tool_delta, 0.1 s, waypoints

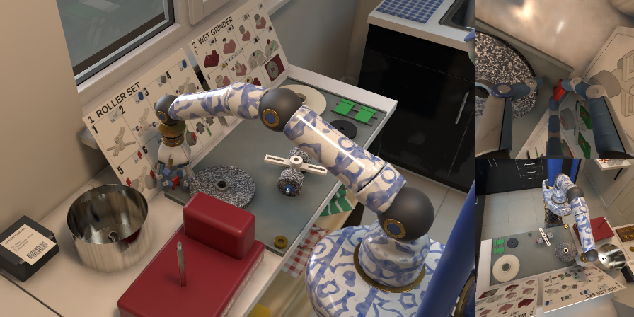R -164 1058 1063, 0 100 -1, -81 1 59, 32, tips 0 -30 146, 19 10 147, -19 9 147. Base. Camera 1961, 1 67 74, 100 -1 0

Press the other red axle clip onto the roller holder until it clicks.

R500500493500500500486i491500497m509500497 B500500500
